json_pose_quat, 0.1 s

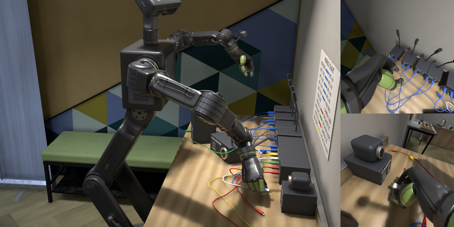R 518 -269 23, 43 -2 -90, 2 -100 3, 5, tips 19 32 107, 18 59 109, 7 45 62, -10 42 56, -22 42 51. L 418 390 292, 29 -47 -83, -60 -77 23, 13, tips 15 -27 124, 15 -67 125, 7 -43 74, -10 -40 66, -21 -39 60. Base. Camera 454 -1557 794, -21 91 -35, 98 22 0
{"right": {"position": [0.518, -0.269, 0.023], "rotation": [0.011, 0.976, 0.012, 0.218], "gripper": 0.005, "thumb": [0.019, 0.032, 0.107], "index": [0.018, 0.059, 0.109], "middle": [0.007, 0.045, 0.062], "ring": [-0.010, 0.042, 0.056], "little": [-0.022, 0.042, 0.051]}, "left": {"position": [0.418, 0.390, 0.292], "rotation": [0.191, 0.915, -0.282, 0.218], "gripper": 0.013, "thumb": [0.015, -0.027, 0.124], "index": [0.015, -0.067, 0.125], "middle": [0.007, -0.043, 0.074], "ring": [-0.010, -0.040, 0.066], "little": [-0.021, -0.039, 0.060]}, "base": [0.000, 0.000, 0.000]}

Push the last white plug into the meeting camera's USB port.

{"right": {"position": [0.529, -0.282, 0.028], "rotation": [0.020, 0.976, 0.014, 0.216], "gripper": 0.000, "thumb": [0.019, 0.045, 0.099], "index": [0.021, 0.045, 0.101], "ring": [-0.010, 0.043, 0.055], "little": [-0.022, 0.042, 0.050]}, "left": {"thumb": [0.015, -0.026, 0.124], "index": [0.014, -0.067, 0.125], "middle": [0.006, -0.044, 0.074]}}
